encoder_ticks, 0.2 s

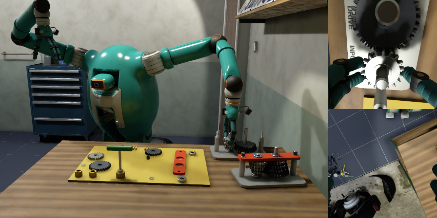R joints 107 72 -46 115 126 -115 -11, 315 -198 402, 0 0 -100, 0 100 0, 126, tips 0 -75 146, 12 74 147, -12 74 147. L joints 88 133 -119 99 -72 58 -1, 139 664 80, -1 -1 -100, 90 43 -2, 50, tips 0 35 145, 12 -32 146, -12 -32 146. Torso joints 480. Base. Camera 1348 933 507, -87 -42 -24, -44 90 1
3261,2865,1521,3352,3481,741,1925,126,0,-75,146,12,74,147,-12,74,147,3050,3565,692,3179,1229,2711,2035,50,0,35,145,12,-32,146,-12,-32,146,480,0,0,2048

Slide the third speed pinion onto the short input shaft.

3261,2865,1521,3352,3481,741,1925,126,0,-75,146,12,74,147,-12,74,147,3054,3556,673,3176,1228,2693,2035,35,0,30,145,12,-28,146,-12,-28,146,480,0,0,2048
